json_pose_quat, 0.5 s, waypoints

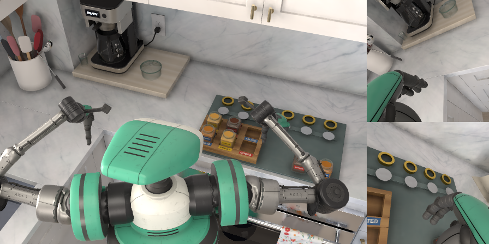R 362 -428 138, 1 2 -100, 58 -82 -1, 56, tips 15 11 124, 24 82 126, 6 82 125, -10 40 65, -21 39 59. L 392 228 222, 0 0 -100, -100 0 0, 96, tips 15 12 123, 21 -106 124, 4 -106 125, -13 -107 122, -28 -104 102. Base. Camera -659 -8 1258, 71 -7 -70, -11 -99 -2
{"right": {"position": [0.362, -0.428, 0.138], "rotation": [0.007, -0.953, -0.303, -0.006], "gripper": 0.056, "thumb": [0.015, 0.011, 0.124], "index": [0.024, 0.082, 0.126], "middle": [0.006, 0.082, 0.125], "ring": [-0.010, 0.040, 0.065], "little": [-0.021, 0.039, 0.059]}, "left": {"position": [0.392, 0.228, 0.222], "rotation": [0.001, 0.707, -0.707, 0.000], "gripper": 0.096, "thumb": [0.015, 0.012, 0.123], "index": [0.021, -0.106, 0.124], "middle": [0.004, -0.106, 0.125], "ring": [-0.013, -0.107, 0.122], "little": [-0.028, -0.104, 0.102]}, "base": [0.000, 0.000, 0.000]}

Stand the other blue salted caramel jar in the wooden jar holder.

{"right": {"position": [0.260, -0.606, 0.110], "rotation": [0.001, -0.956, -0.293, -0.002], "gripper": 0.055}}
